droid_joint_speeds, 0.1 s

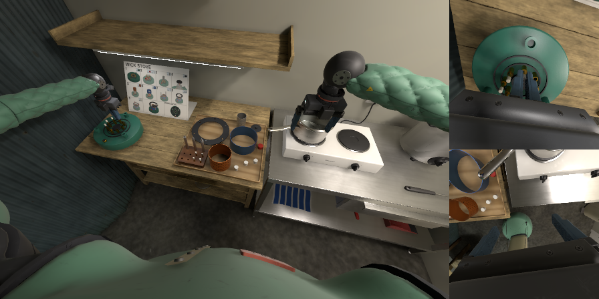R joints 71 61 -71 130 -95 98 -113, 586 -258 1125, 0 0 -100, 0 -100 0, 110. L joints 68 65 -83 74 85 -74 1, 803 680 903, 0 0 -100, -14 -99 0, 7. Torso joints 805. Base. Camera 137 9 1555, 60 5 -80, 9 -100 0

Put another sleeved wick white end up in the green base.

[0.00, 0.00, 0.00, 0.00, 0.00, 0.00, 0.00, 0.00, 0.00, -0.01, 0.00, -0.01, 0.01, -0.01, -0.01, 0.84, 0.000, 0.000, 0.000, 0.00]
